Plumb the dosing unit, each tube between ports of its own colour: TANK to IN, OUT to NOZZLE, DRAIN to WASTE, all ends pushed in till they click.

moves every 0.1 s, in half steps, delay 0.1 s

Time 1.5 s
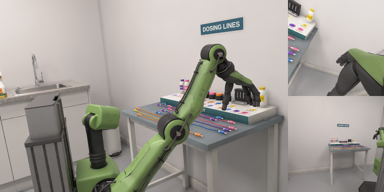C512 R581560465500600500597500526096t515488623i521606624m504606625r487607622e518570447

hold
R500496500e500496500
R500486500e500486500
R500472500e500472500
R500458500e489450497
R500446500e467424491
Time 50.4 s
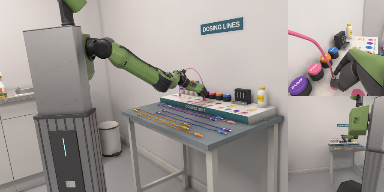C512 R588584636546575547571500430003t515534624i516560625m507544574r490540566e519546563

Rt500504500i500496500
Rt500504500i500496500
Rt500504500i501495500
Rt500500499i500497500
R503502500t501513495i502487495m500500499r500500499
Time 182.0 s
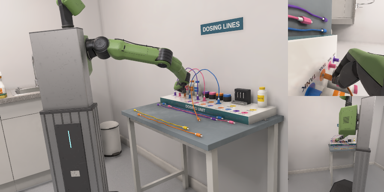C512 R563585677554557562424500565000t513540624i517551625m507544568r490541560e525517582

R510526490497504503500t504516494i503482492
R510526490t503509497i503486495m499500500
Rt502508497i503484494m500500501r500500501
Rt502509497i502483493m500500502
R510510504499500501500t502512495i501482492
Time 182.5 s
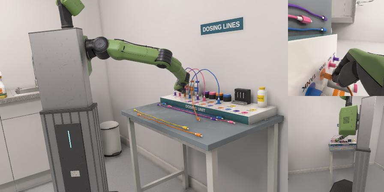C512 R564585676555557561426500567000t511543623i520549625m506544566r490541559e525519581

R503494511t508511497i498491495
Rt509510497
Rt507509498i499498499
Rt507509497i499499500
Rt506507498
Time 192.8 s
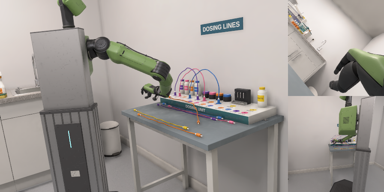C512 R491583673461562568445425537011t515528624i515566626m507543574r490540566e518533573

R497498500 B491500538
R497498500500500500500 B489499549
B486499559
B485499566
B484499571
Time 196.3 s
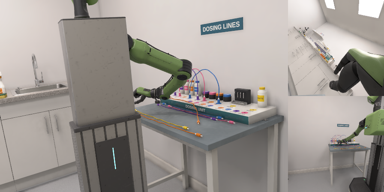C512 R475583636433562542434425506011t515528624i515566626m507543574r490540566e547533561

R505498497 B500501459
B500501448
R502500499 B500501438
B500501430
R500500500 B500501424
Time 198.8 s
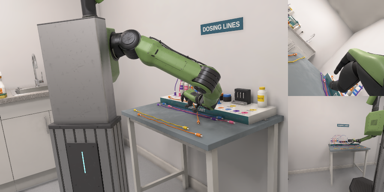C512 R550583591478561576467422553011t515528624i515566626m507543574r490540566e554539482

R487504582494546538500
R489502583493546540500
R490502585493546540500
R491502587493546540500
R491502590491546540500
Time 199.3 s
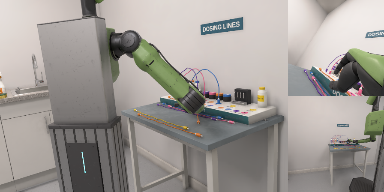C512 R548584612489559580518422560011t515528624i515566626m507543574r490540566e538561489

R491500597488544541500
R490498602485542541500
R490496609484538543500
R491494615480534545500
R492492616477528548500
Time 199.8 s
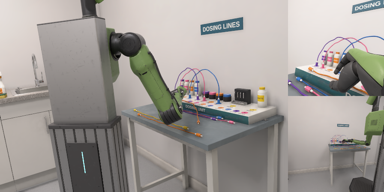C512 R545584639493567574565447554011t515528624i515566626m507543574r490540566e519575518

R495490615476526550500
R496490614475524548500
R497486606475522548500
R494488592477518542500
R494510560486510527500
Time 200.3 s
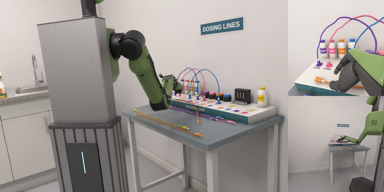C512 R543582666476575562589491545011t515528624i515566626m507543574r490540566e513566555

R495534531
R497534510498500503500
R500512503500500500500
R501500498
hold
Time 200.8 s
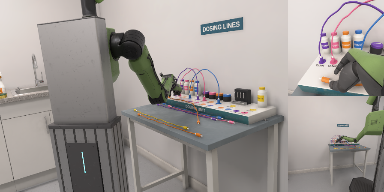C512 R541586671473575560589497545011t515528624i515566626m507543574r490540566e512563560

R499502502500500500500
R491512519500498503500
R481522536502496504500
R484524533
R491520516
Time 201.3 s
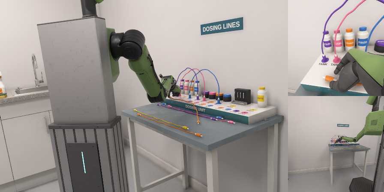C512 R539590676470574560589498546011t515528624i515566626m507543574r490540566e510561564

R499510504
hold
hold
hold
hold
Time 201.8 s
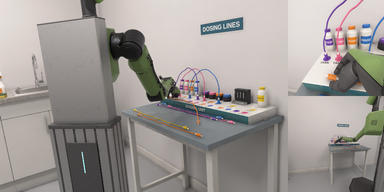C512 R539591676470574561589498546011t515528625i515565626m507543574r490540566e510560564

Ri500494500
hold
Ri501493500
Rt500502499i500497499
Rt500509498i501492497m500500499r500500499
Rm500500497r500500497
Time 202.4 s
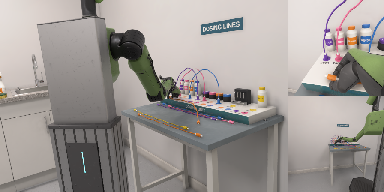C512 R539591676470574561589498546009t515527624i516560626m507543574r490540566e510560564

Rt500510498i501493498
Rm500500497r500500497
Rt501511497i501494498m500500497r500500497
Rt500513497i501493498m500500497
Rt501514496i502492497m500500497r500501497
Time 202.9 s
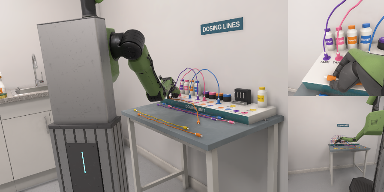C512 R538591676470574560589498546004t515530624i516555624m507543570r490540561e510560564

Rt501515496i502491497m500500497
Rt501516495i502489496m500500497r500501498
Rt501517495m500500497r500501498
Rt501518494i501488495
Rt502518494m500501498r500501498
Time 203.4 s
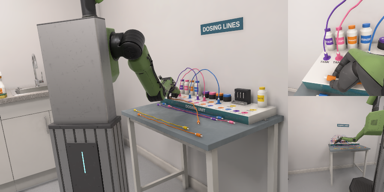C512 R538591676470574560589498546004t515530624i517554624m507543566r490542558e510560564

Rm500501498
hold
hold
R503474502
R504448501499498494500
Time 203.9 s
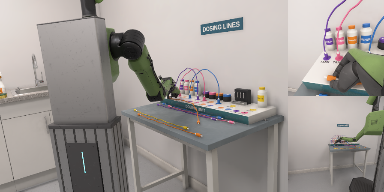C512 R538590676470574560589498546003t515531624i516554624m507545563r490543556e510560564

R510432500495486476500
R515438496489476460500t501511497i501492497m500501499r499501499
R518448496488470452500t501506499i501496499
R517458497487468451500
R516472499487468451500i501495498
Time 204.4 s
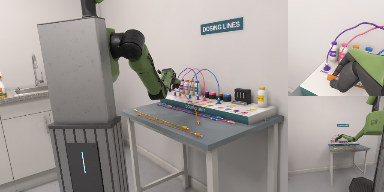C512 R543576675485586549573476564005t516531624i516556625m507546563r489544556e513558566

R517484500487470451500t500507498i501493497m500499501r500499501
R517494500487470451500
R517496500487470451500
R515496496485470449500
R514494495485470449500
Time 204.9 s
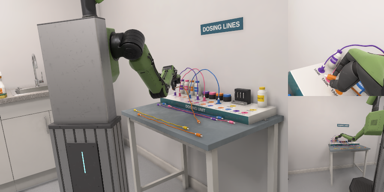C512 R548574674513592537539460583004t516531624i516556624m507545564r489543557e514557567

R513488492486470448500
R511482491486472448500
R511478491485472449500
R512480494483472448500
R516490499482472450500
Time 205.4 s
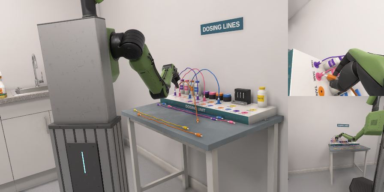C512 R553569672545583533498464593004t516531624i516556624m507545564r489543557e514557566

R518502506482474450500
R519518514479474450500
R520532520479474450500
R521546523479474455500
R521556523481478461500
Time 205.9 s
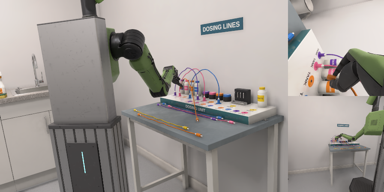C512 R559574676569564534465489593004t516531624i516556624m507545564r489543557e514555569

R520558520489486475500
R519554514t500509498i502491498
R512534507t499508498i501493498m500500499
hold
hold
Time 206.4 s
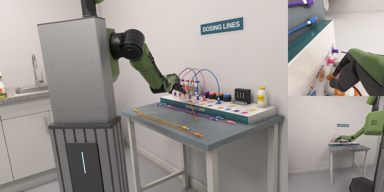C512 R563585679574557535459498591004t515531624i516556625m507545563r489543557e515551572

Rt500507498m500500501
hold
hold
hold
hold
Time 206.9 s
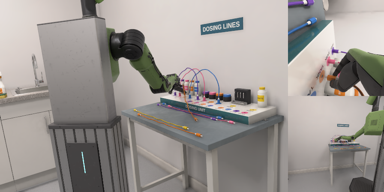C512 R563585679574557535459497591004t515531624i516556625m507545564r489543557e515551572

R500502500498502503500
R500506497498504506500
R501508498498502506500
R501510498
R500506500
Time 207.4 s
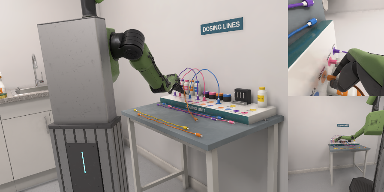C512 R563586678573560533461497592004t515531624i516556625m507545564r489543557e515550572

R498508499
hold
R500506500
Rt501509498i501491497m500500499
Rt502511498i502489496
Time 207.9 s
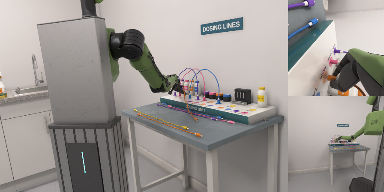C512 R563587678573560533460497592004t515531624i516556625m507545564r489543557e515550573

Rt502512497i502487495r500500499
Rt503514496i503486494
Rt503518494i503482492
R501508498t504527490i505474487
R502514497t504528489i506473486
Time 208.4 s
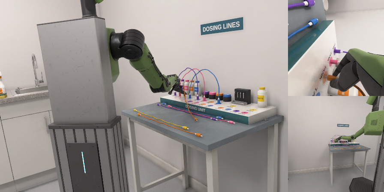C512 R563587678573560533460497592003t515532624i516555625m507545563r489543556e515550573

R501520496
R502522494
R502522497497500500500
hold
R502520497
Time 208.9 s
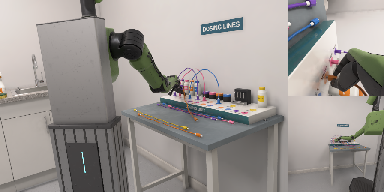C512 R563588678573559534460497592002t513533624i516555625m507545563r489543556e515550573

hold
Rt507527489r500501500
R502514497t504516495i503484493
R500506500t500501500i500498500r500499500
R500500500t500499500i500501500r500499500
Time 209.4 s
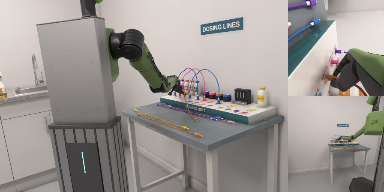C512 R563588678573559534460497592003t514532624i516556625m507545563r489543556e515550572

Rt500498500i500501500
R502496501
R501488498
R501480498
R502480497498500499500
